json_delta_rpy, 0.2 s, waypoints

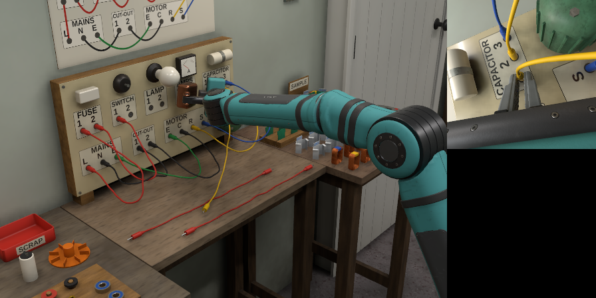R 920 -589 207, 50 -86 -10, 7 16 -98, 10. Base. Camera 294 852 723, 34 -84 -41, -93 -37 -3

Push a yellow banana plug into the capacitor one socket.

{"arm": {"position": {"x": 0.3, "y": -0.6, "z": -1.3}, "grip": 0.23}, "base": {"forward": 0.3, "left": -0.2, "turn_left": 0.0}}
